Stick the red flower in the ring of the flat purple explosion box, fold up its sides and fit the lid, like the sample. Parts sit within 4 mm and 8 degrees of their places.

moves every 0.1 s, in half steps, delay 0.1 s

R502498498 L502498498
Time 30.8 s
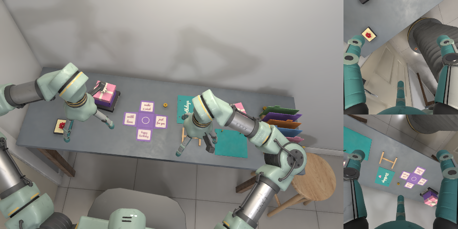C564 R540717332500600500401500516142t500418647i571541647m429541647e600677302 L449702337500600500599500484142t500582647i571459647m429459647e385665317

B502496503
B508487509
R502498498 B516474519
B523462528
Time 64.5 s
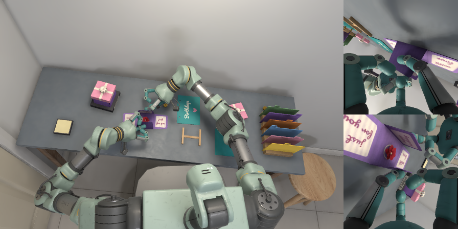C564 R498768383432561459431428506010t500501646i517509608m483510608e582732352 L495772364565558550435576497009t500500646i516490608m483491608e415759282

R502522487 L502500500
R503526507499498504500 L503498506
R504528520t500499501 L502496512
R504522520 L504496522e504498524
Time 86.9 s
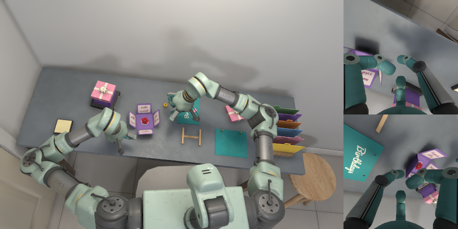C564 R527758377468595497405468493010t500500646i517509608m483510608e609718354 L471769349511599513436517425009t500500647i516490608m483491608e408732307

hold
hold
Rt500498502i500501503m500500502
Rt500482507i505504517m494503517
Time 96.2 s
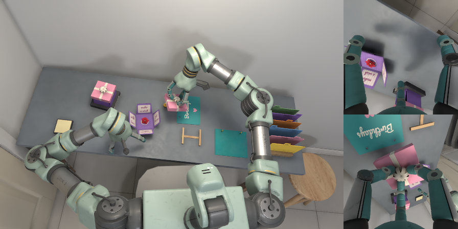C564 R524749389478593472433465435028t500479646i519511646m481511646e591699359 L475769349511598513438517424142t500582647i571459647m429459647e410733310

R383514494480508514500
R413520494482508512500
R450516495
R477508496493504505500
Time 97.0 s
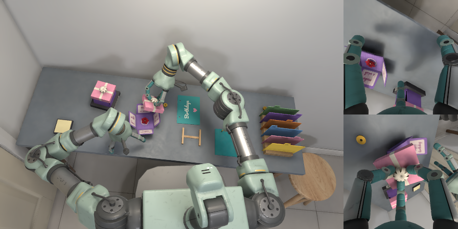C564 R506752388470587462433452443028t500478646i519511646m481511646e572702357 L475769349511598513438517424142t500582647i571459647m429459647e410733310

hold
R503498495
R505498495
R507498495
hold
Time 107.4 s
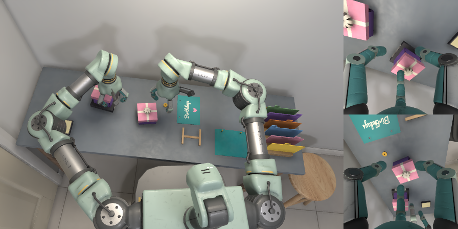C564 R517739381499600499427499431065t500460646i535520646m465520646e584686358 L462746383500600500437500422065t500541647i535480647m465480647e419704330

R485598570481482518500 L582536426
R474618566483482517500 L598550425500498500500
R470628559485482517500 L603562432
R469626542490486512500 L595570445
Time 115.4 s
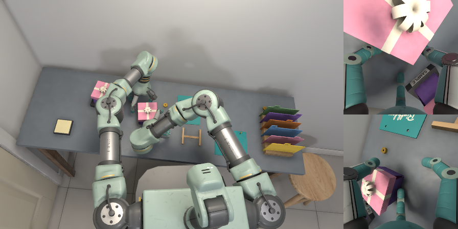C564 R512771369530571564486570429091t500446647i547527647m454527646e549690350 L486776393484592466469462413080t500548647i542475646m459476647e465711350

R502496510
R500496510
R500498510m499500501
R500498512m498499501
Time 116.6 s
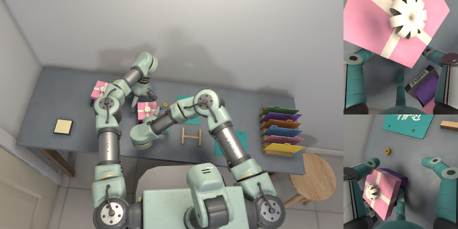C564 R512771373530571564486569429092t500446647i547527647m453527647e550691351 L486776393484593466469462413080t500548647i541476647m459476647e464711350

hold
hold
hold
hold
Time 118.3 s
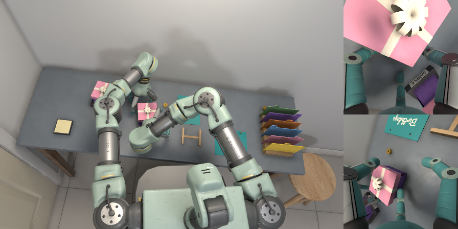C564 R511762367530571564486570429092t500446647i547527647m453527647e549683350 L486776393484592466469462413080t500548647i542476647m459476647e464711350

R500484510
R502492512
R502496510
R501496506
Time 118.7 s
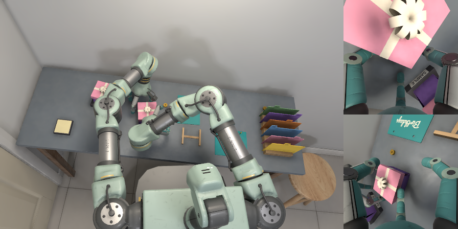C564 R511761369530571564486569429092t500446647i547527647m453527647e550682350 L486776393484592466469462413080t500548647i542476647m459476647e464711350

R501496504
hold
R502496498
R502496491m499499500
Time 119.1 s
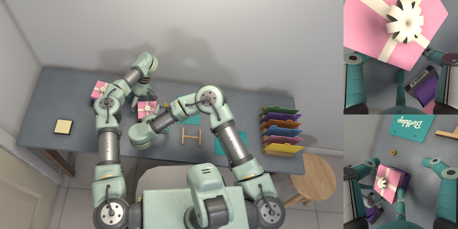C564 R511761369530571564486569429092t500446647i547527647m454527647e550682350 L486776393484592466469462413080t500548647i542476647m459476647e464711350

R504494487
R504494487
hold
Rm500501500
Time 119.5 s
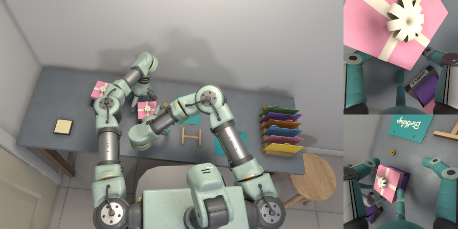C564 R511760368530571564486570430092t500446647i547527647m453526647e550681350 L486776393484592466469462413080t500548647i542476647m459476647e464711350

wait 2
R509488492 L496484503
R517478491 L491468508
R533462492496500503500 L480444512502500500500
R547452499489500506500 L467426510
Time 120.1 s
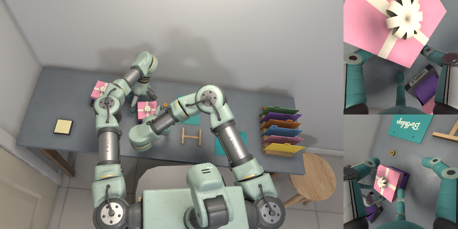C564 R513758367530571564486569429092t500446647i547527647m453527647e551679350 L484773394484592466469462413080t500548647i542476647m459476647e464709350

R561448511479500510500 L454412503509500496500
R569450522472500513500 L446410492515500493500
R572456535465500517500 L437412479522500490500
R573460541459500518500 L433416470528500487500
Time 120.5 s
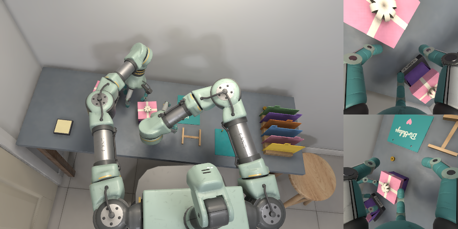C564 R521752369526579556483561422092t500446647i547527647m453527647e569674354 L478761395486594471468467411080t500548647i542476647m459476647e451701348

R572466547455500521500 L429422458532500484500
R568470548453500521500 L428430453535500483500
R557476542457500520500 L433442449535500483500
R543484533463500519500 L444456452532500484500
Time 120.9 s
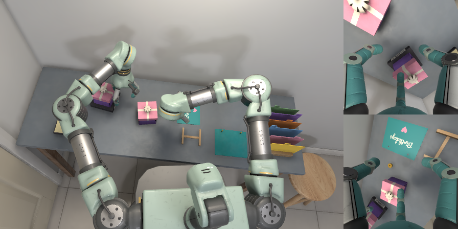C564 R532747376516592535477538410092t500446647i547527647m453527647e592676356 L467750389494599488466486407080t500548647i542476647m459476647e428699337

R526490519474500513500 L465472464522500490500
hold
hold
hold
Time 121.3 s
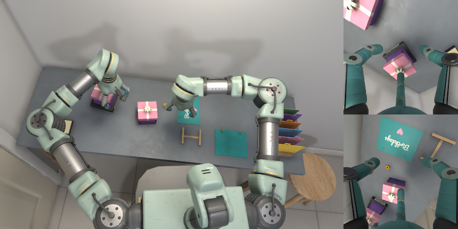C564 R536746379510597521475523406092t500446647i547527647m453527647e599678356 L461746384500600500465500406080t500548647i542476647m459476647e419700330

hold
L502496498
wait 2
L502496500
hold
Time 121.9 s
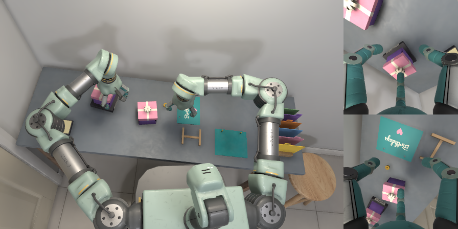C564 R536746379510597521475523406092t500446647i547527647m453527647e599678356 L461745385500600500465500406080t500548647i542476647m459476647e419700330

R502498498
hold
L502496498
hold
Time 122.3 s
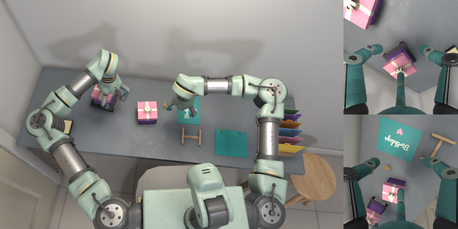C564 R536746379510597521475523406092t500446647i547527647m453527647e599678356 L461745385500600500465500406080t500548647i542476647m459476647e419700330

hold
hold
hold
hold
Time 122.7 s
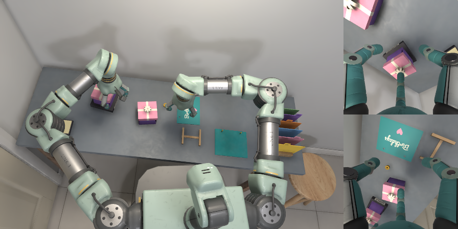C564 R536746379510597521475523406092t500446647i547527647m453527647e599678356 L461745385500600500465500406080t500548647i542476647m459476647e419700330

hold
hold
hold
hold
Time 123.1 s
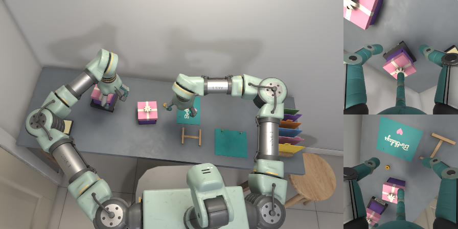C564 R536746379510597521475523406092t500446647i547527647m453527647e599678356 L461745385500600500465500406080t500548647i542476647m459476647e419700330

done
